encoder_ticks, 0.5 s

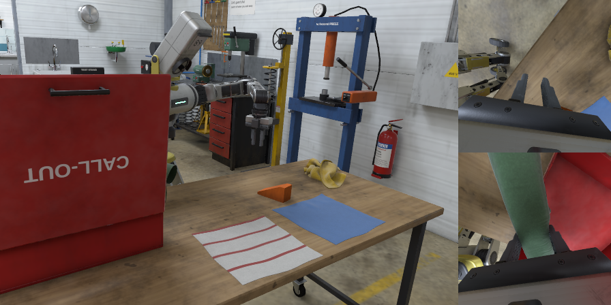R joints 121 110 -95 129 -83 115 8, 229 -436 197, 0 0 -100, 21 -98 0, 51. L joints 106 63 -103 122 97 -87 -32, 366 244 144, 0 0 -100, 100 0 0, 28. Torso joints 372. Base. Camera 999 -1260 573, -44 85 -28, 88 47 5
3427,3302,964,3513,1108,3360,2143,51,3252,2767,880,3440,3150,1053,1688,28,372,0,0,2048

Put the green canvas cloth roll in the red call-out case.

3232,3422,1134,3404,1076,3328,2085,42,3251,2768,879,3440,3148,1055,1687,28,373,0,0,2048
